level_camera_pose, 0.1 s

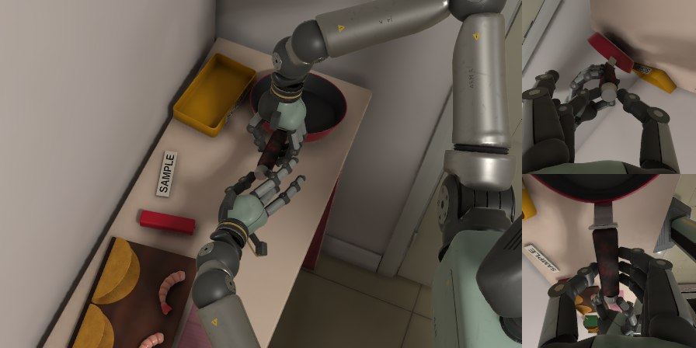R 120 1443 959, -8 97 -21, 94 0 -35, 24, tips 0 -22 145, 23 20 146, 0 20 146, -23 20 146. L 92 1435 886, 33 23 91, -82 55 16, 21, tips 0 20 144, 23 -78 145, 0 -18 146, -23 -84 142. Base. Camera 2426, 6 85 53, 100 -7 0
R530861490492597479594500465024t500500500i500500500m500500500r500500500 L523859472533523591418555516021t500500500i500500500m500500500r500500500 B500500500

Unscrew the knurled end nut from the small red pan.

R530861490492597479594500465009t500526490i500486496m500485494r500485494 L523859471533523592445583498006t500484494i500501500m500524489r500506503
